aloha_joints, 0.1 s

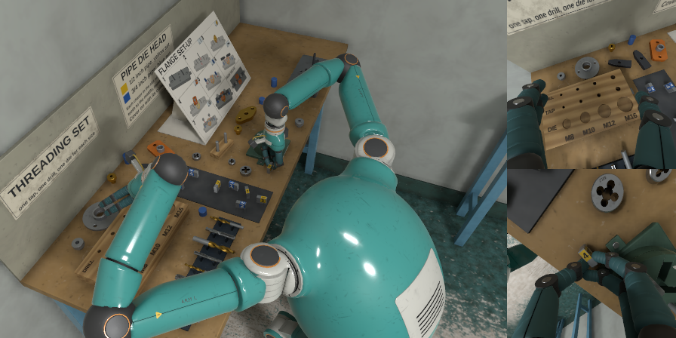R joints 124 73 -71 132 108 -90 110, 376 -140 27, 0 0 -100, 93 -37 0, 0, tips 0 -11 146, 12 9 145, -12 -6 134. L joints 116 101 -41 133 89 -96 148, 470 299 199, 65 11 -75, 1 -99 -14, 126, tips 0 75 145, 12 -74 147, -12 -74 147. Torso joints 331. Base. Camera -174 567 980, 45 -50 -74, -74 -67 0
[2.020, 1.771, -0.721, 2.325, 1.552, -1.675, 2.589, 1.00, 0.000, 0.075, 0.145, 0.012, -0.074, 0.147, -0.012, -0.074, 0.147, 2.165, 1.274, -1.243, 2.311, 1.880, -1.566, 1.915, 0.00, 0.000, -0.011, 0.146, 0.012, 0.009, 0.145, -0.012, -0.006, 0.134, 0.331, 0.000, 0.000, 0.000]

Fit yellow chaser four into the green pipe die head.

[2.020, 1.771, -0.721, 2.326, 1.552, -1.675, 2.589, 1.00, 0.000, 0.075, 0.145, 0.012, -0.074, 0.147, -0.012, -0.074, 0.147, 2.167, 1.274, -1.242, 2.311, 1.883, -1.567, 1.914, 0.00, 0.000, 0.000, 0.140, 0.012, 0.001, 0.142, -0.012, -0.008, 0.133, 0.331, 0.000, 0.000, 0.000]
